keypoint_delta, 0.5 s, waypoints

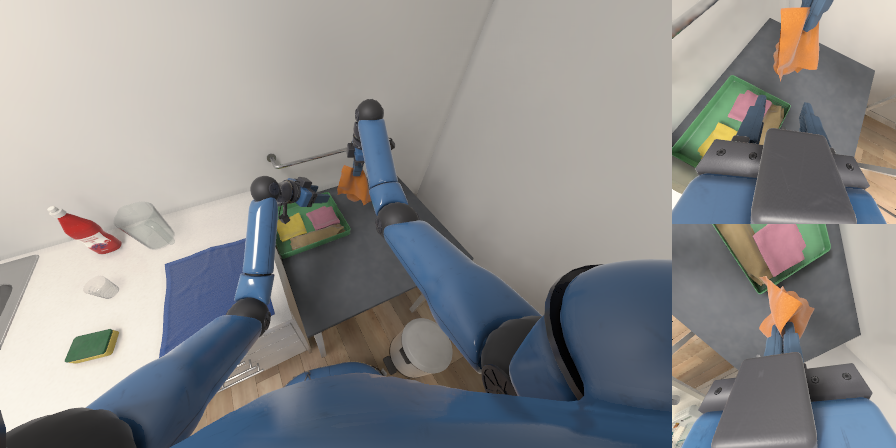R 75 525 651, -8 99 12, -9 -13 99, 6. L -56 545 555, 58 60 55, 69 0 -73, 50. Base. Head -10 52. Camera 1631, 0 79 61, 100 0 0

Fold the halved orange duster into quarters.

R500500499506500507493500494 L513503519504502483513503491 E498500
